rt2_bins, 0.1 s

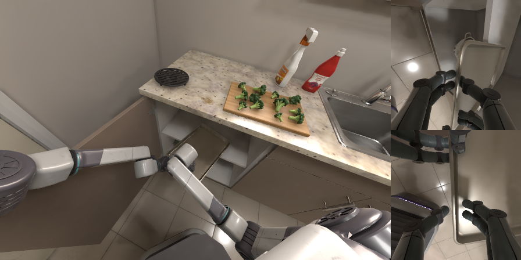R 485 -176 37, 6 -9 -99, 49 -87 11, 23, tips 0 -21 146, 12 20 147, -12 19 147. L 576 -127 21, 29 -64 -71, 37 -61 70, 0, tips 0 9 145, 12 -8 146, -12 -8 146. Camera 230 -36 759, 56 -32 -77, -38 -92 11

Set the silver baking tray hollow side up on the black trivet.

0 130 121 134 131 125 126 202 128 128 128 128 128 128 128 128 128 128 128 128 128 128 128 255 128 128 128 128 128 128 128 128 128
